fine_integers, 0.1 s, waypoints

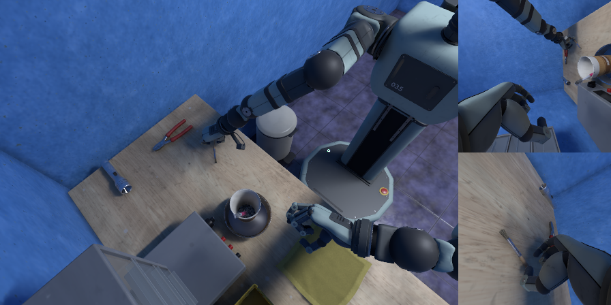R 561 -404 18, -9 -15 -98, 79 -61 2, 13, tips 14 22 90, 14 57 91, 5 37 63, -8 34 56. L 674 27 318, 71 -36 -61, 22 93 -29, 21, tips 13 -16 91, 13 -63 92, 6 -37 62, -8 -34 55. Camera 810 54 896, -26 -39 -88, -72 69 -9
56116,-40362,1779,27285,13383,-2295,1269,1399,2152,9028,1435,5698,9144,547,3663,6271,-829,3397,5584,67449,2686,31763,1071,22575,-4555,2125,1345,-1587,9074,1349,-6278,9186,554,-3665,6244,-832,-3403,5520

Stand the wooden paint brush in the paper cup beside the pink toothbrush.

56513,-39907,164,27407,13289,-2337,1226,1396,2203,9025,1417,5636,9165,546,3671,6305,-910,3397,5539,67457,2702,31757,933,22604,-4491,2184,1345,-1620,9124,1358,-6229,9158,555,-3669,6216,-832,-3355,5476
